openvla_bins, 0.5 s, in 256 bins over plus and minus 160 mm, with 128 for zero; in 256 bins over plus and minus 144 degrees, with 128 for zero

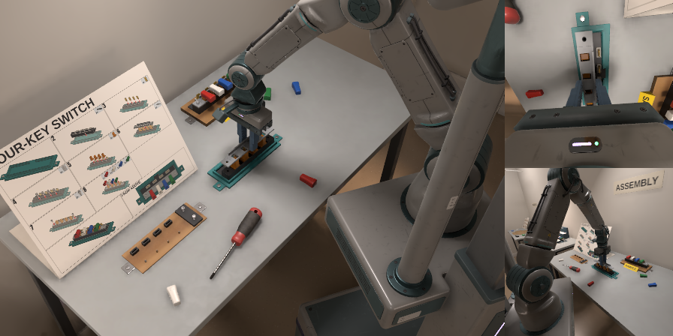R -10 -64 1407, 0 67 74, -76 -49 44, 24. Base. Camera 1076, 1 -67 -75

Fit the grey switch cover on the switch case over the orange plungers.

128 135 135 128 128 128 34 128 128 128
